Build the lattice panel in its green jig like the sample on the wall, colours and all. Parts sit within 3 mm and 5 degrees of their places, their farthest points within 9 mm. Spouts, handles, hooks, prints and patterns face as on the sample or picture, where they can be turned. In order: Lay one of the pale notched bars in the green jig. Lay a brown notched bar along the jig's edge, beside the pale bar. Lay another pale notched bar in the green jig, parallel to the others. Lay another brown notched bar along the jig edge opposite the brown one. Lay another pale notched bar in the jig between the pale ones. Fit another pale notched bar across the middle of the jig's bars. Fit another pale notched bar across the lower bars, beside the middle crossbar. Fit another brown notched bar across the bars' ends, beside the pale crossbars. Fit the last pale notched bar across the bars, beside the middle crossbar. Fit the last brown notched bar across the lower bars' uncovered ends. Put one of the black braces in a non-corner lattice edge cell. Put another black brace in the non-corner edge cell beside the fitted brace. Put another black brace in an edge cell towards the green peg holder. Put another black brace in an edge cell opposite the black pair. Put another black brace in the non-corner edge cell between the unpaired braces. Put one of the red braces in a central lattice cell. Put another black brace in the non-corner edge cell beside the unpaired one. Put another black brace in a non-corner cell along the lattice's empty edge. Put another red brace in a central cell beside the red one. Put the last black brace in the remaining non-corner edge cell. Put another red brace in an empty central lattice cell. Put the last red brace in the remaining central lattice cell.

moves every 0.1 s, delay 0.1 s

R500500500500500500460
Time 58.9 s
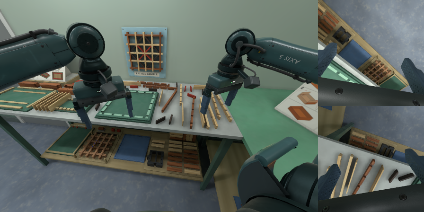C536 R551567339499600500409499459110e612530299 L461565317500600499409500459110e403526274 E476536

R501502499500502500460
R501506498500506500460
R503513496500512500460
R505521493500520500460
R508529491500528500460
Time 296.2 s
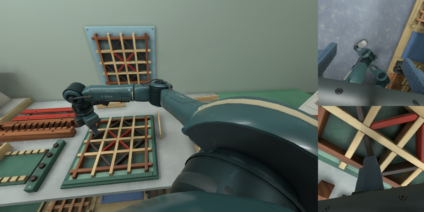C538 R424613341500600498577499436000e499560345 L383591200500600500489500599110e407543129 E450538

R500505499
R500504499
R500504500
R500505500
R500507500
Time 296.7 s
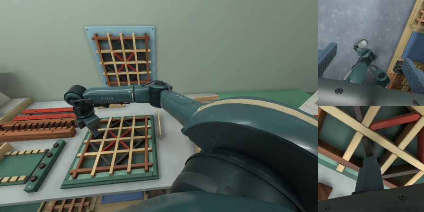C538 R424615341500600499577499436000e499561345 L383591200500600500489500599110e407543129 E450538

R500508500
R500509500
R500510500
R500511500
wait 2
R500506500
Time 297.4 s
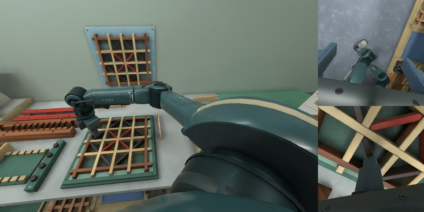C538 R424616341500600499577500436000e499561345 L383591200500600500489500599110e407543130 E450538

R500500500500500500500
R500495500
R501488500
R502478500
R506472500500499500540
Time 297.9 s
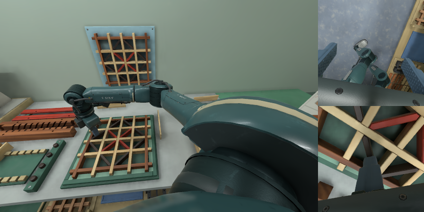C538 R425611341500600499577500436000e500559345 L383591200500600500489500599110e407543129 E450538

R518474501500497500540
R533480501500495500540
R550486502500492500540
R562487502500489499540
R570487503500488499535e565490511
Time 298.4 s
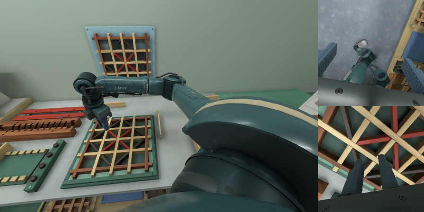C538 R440601341499600500582500443030e512556350 L383591200500600500489500599110e407543129 E450538

R572487502499488499500e570486506
R573487502499488499500
R572487502499488499500
R572486502499488499500
R571487502499488499500
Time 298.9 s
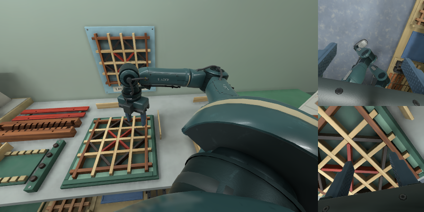C538 R481593343499600500593500464061e555548350 L383591200500600500489500599110e407543129 E450538

R565488502500489499500
R555490502500491499500
R539493501499493499500
R525496501499496499500
R511498501
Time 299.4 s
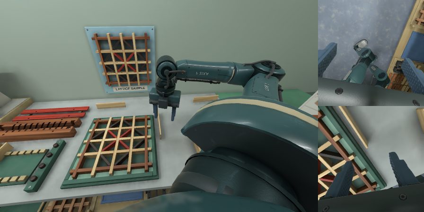C538 R505589344500600500597500477061e578541338 L383591200500600500489500599110e407543129 E450538

hold
R500500500500500500500
hold
hold
hold
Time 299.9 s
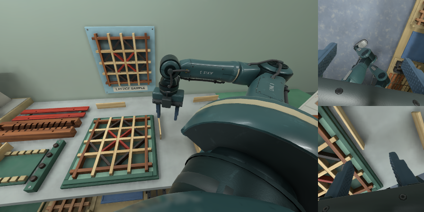C538 R506588344500600500598500478061e581539336 L383591200500600500489500599110e407543129 E450538

hold
hold
hold
hold
hold
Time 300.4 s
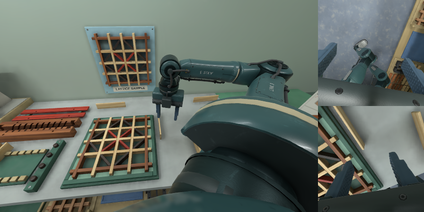C538 R506588344500600500598500478061e581539336 L383591200500600500489500599110e407543129 E450538

done
